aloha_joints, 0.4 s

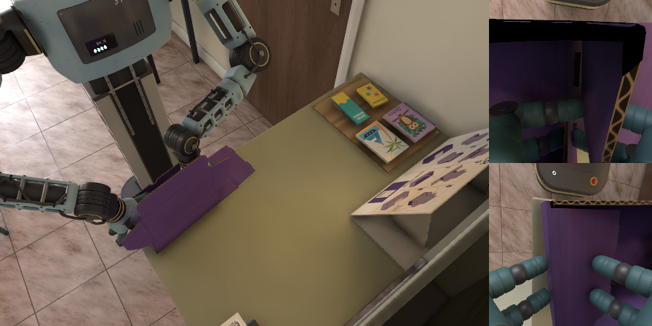R joints 74 57 -109 109 83 -52 -46, 384 -177 40, -5 28 -96, -12 95 28, 38, tips 19 -27 111, 19 27 112, -19 27 111, -19 -27 111. L joints 38 18 -80 96 32 -86 -8, 374 12 -8, 15 3 -99, -12 99 1, 0, tips 19 18 108, 19 4 100, -19 -7 108, -19 7 107. Torso joints 772. Base. Camera 901 -170 938, -47 29 -83, 59 81 -5
[0.669, 0.308, -1.391, 1.668, 0.554, -1.508, -0.139, 0.00, 0.019, 0.018, 0.108, 0.019, 0.004, 0.100, -0.019, -0.007, 0.108, -0.019, 0.007, 0.107, 1.290, 0.997, -1.899, 1.905, 1.446, -0.899, -0.802, 0.34, 0.019, -0.027, 0.111, 0.019, 0.027, 0.112, -0.019, 0.027, 0.111, -0.019, -0.027, 0.111, 0.772, 0.000, 0.000, 0.000]

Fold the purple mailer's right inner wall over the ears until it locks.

[0.661, 0.309, -1.397, 1.656, 0.544, -1.486, -0.137, 0.00, 0.019, 0.016, 0.109, 0.019, 0.008, 0.097, -0.019, 0.001, 0.103, -0.019, -0.001, 0.103, 1.296, 0.789, -2.000, 1.832, 1.185, -1.040, -0.503, 0.34, 0.019, -0.028, 0.112, 0.019, 0.027, 0.112, -0.019, 0.030, 0.112, -0.019, -0.027, 0.112, 0.771, 0.000, 0.000, 0.000]
